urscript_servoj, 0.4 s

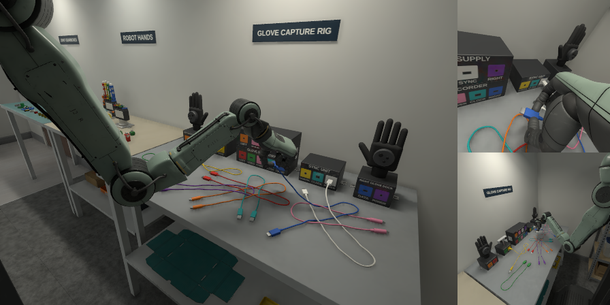R joints 30 15 107 -1 -81 24, 612 -272 95, 21 14 -97, 65 -76 3, 3, tips 21 40 128, 24 68 131, 8 54 75, -13 51 67. Torso joints 613. Base. Camera -70 -559 467, 74 53 -40, 59 -81 1
servoj([0.5197, 0.2554, 1.8652, -0.0235, -1.4093, 0.4248])
rq_move(249)
set_thumb([0.021, 0.040, 0.128])
set_index([0.024, 0.068, 0.131])
set_middle([0.008, 0.054, 0.075])
set_ring([-0.013, 0.051, 0.067])
set_torso([0.613])
set_base([0.000, 0.000, 0.0000])

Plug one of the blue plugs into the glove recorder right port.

servoj([0.2898, 0.3243, 1.6861, -0.4660, -1.4614, 1.0618])
rq_move(255)
set_thumb([0.026, 0.064, 0.114])
set_index([0.030, 0.044, 0.115])
set_base([0.000, 0.000, -0.0003])
